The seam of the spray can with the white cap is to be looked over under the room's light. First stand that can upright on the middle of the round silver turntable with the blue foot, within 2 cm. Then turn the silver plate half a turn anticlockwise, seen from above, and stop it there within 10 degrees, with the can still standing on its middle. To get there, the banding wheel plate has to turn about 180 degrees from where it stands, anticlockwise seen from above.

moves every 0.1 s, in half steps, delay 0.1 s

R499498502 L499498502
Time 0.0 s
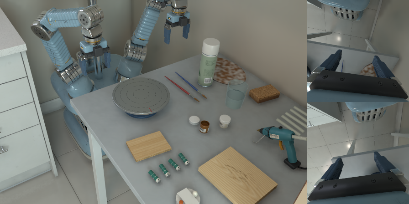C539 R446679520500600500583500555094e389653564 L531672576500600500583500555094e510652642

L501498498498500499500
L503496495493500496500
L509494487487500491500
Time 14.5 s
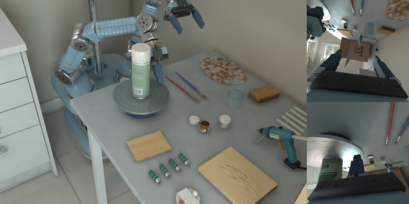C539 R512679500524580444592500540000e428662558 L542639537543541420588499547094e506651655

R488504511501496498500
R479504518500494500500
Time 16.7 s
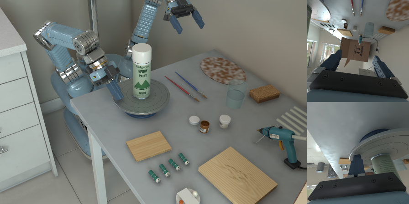C539 R475680475551579467555500584000e394658553 L542639537543541420588499547094e506651655

R517504473502492501500
R515504481500494500500
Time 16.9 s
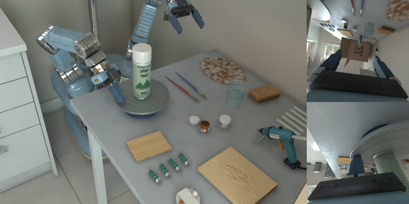C539 R477680472552580469552499585000e398661548 L542639537543541420588499547094e506651655

R510504488
hold
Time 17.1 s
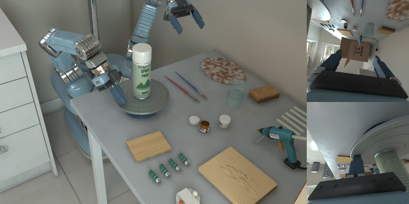C539 R478680470553579470550499586000e400663546 L542639537543541420588499547094e506651655

hold
hold
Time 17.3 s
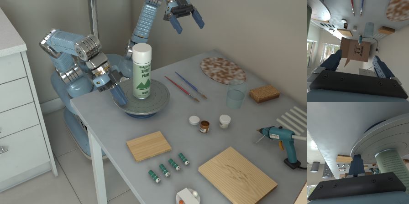C539 R479680470553579470550500586000e401663545 L542639537543541420588499547094e506651655

R500492500
R497480501
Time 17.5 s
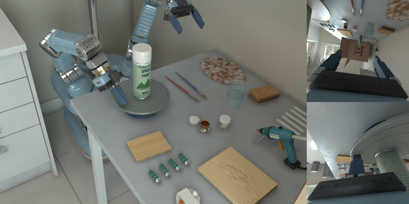C539 R479680470553579470550500586000e401663545 L542639537543541420588499547094e506651655

R488464507
R473454516500498500540
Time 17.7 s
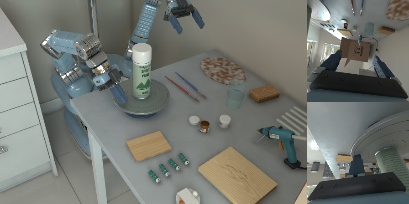C539 R479678469553580470550499586000e402664545 L542639537543541420588499547094e506651655

R450458530500498500540
R431470541500500500540
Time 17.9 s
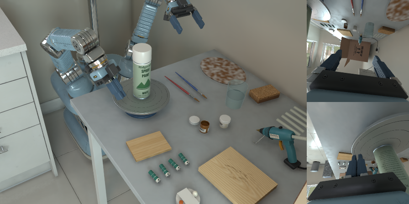C539 R474673472553580470549499587021e400662547 L542639537543541420588499547094e506651655

R420474546500500500540
R423476546500500500540
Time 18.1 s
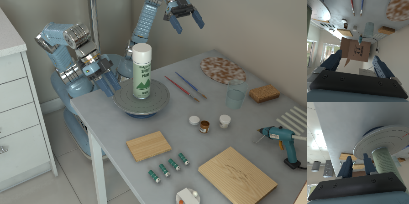C539 R466671477553579470550500587050e392658553 L542639537543541420588499547094e506651655

R432480539502500501540
R445484534502500501530
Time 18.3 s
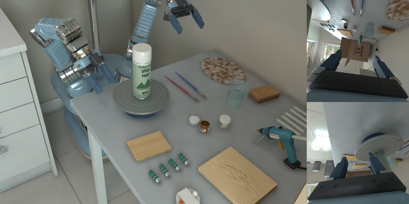C539 R460669480553579470550500587071e389657556 L542639537543541420588499547094e506651655

R462488523
R476492515
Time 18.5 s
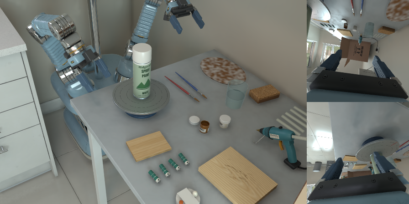C539 R455668483553579470550499587094e385655560 L542639537543541420588499547094e506651655

R488494507
hold
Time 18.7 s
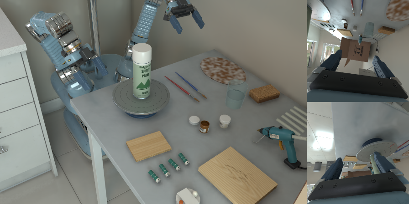C539 R453667484553580470550499587094e383654562 L542639537543541420588499547094e506651655

R499498502
hold
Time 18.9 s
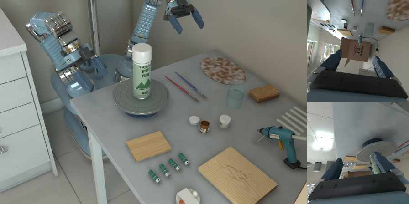C539 R453667484553580471550499587094e383654563 L542639537543541420588499547094e506651655

hold
hold
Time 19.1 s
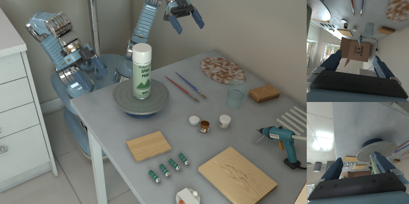C539 R453667484553580471550499587094e383654563 L542639537543541420588499547094e506651655

hold
R502496501
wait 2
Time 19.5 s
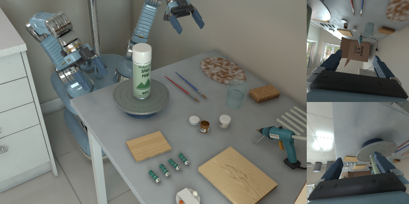C539 R453667484553580471550499587094e383654563 L542639537543541420588499547094e506651655

hold
hold
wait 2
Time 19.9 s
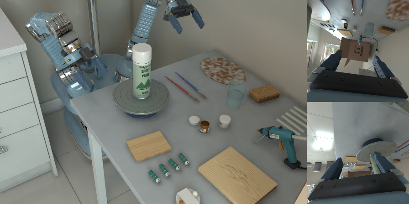C539 R453667484553580471550499587094e383654562 L542639537543541420588499547094e506651655

hold
hold
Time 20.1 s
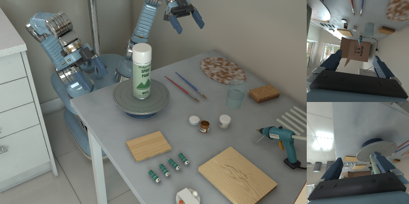C539 R453667484553580471550499587094e383654562 L542639537543541420588499547094e506651655

R501498503
hold
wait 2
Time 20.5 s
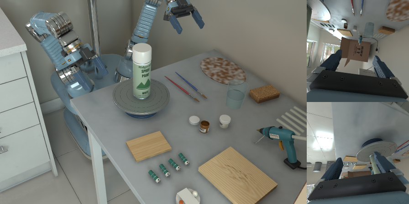C539 R453667484553580471550499587094e383654563 L542639537543541420588499547094e506651655

hold
R499496502
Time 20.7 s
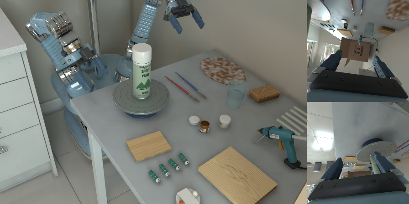C539 R453667484553580471550499587094e383654563 L542639537543541420588499547094e506651655

hold
hold
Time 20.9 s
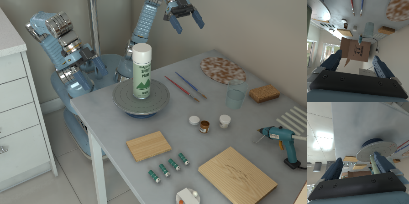C539 R453667484553580471550499587094e383654563 L542639537543541420588499547094e506651655

done
